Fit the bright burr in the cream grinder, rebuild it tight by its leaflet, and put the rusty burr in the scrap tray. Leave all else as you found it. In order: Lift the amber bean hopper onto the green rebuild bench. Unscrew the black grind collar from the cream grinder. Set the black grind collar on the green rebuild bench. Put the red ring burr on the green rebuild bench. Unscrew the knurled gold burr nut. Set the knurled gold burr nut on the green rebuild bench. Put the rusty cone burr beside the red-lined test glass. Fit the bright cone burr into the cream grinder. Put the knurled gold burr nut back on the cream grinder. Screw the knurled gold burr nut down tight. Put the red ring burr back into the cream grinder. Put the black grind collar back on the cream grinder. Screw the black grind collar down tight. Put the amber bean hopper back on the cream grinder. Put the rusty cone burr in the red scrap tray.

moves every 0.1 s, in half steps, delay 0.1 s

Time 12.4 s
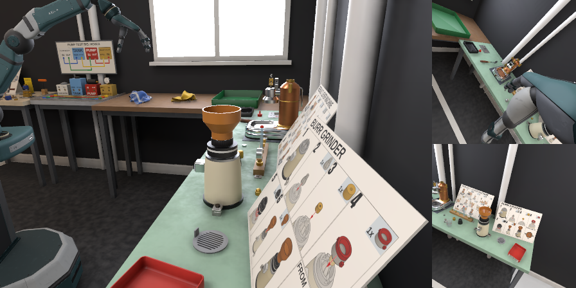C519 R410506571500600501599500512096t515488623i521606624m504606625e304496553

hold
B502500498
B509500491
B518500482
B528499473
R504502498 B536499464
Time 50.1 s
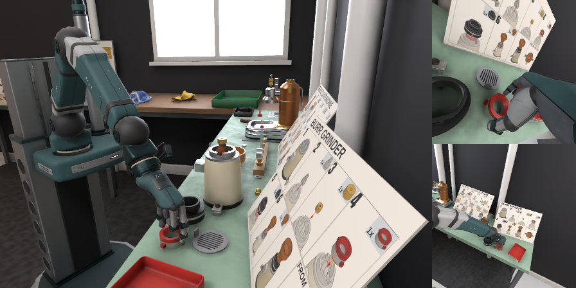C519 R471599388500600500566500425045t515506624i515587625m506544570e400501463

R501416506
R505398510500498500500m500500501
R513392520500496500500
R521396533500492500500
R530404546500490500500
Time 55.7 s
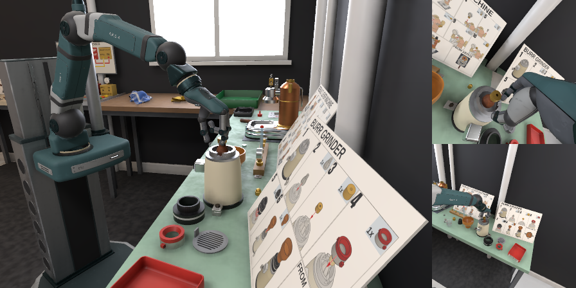C519 R496560433500600500587500451019t516524624i514572626m506543574e394488486

R563502503i502488499
R527500444500508500500
R482500419500514500500i500499500
R445496452500512500500
R439500498t494508499i500501500
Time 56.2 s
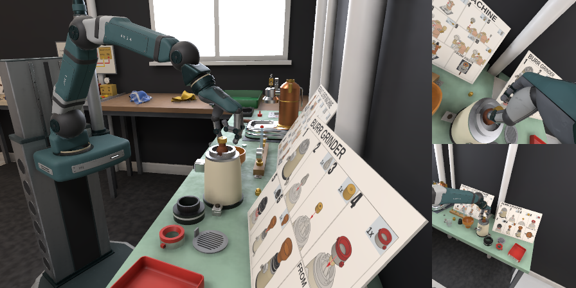C519 R503561431499600500587501451024t524517626i515568625m506543574e400492483

R474500557500492500500t497504499
R517498583498484499500
R554502550t499500500
R561502502i502488499
R528500442502506501500i500496499
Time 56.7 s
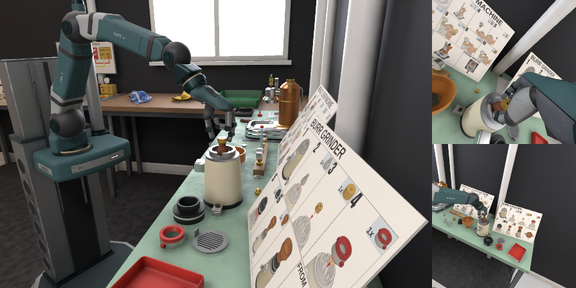C519 R501560439500600500589500455018t515525624i515573626m506543574e396489487

R484502418500514500500i500499500
R445498452498512499500
R438500500t494509499
R473498559500492500500t496505499
R517498583500486500500t498502500
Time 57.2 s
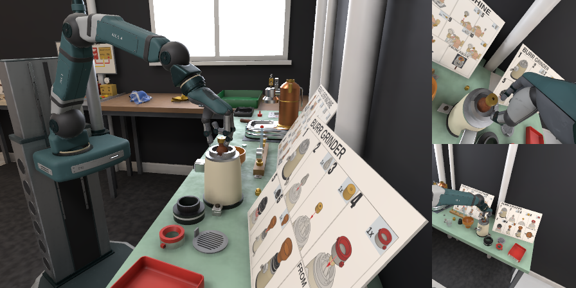C519 R497561429500600500586500449019t516523625i515570626m506543574e396489485

R555502548502488501500t498500500
R563502503i502488499
R527500444500506500500
R482502419500514500500i500499500
R445498452498512499500
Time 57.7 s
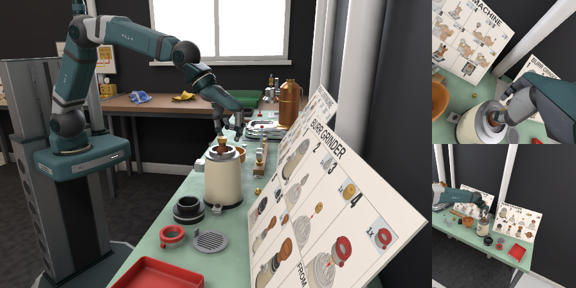C519 R505561434499600500589501454018t518523625i515569625m506543574e401492484

R441500499t494509499
R473498559500492500500t498504499
R517496583500486500500
R555502548502488501500t499500500
R561502502i503488498
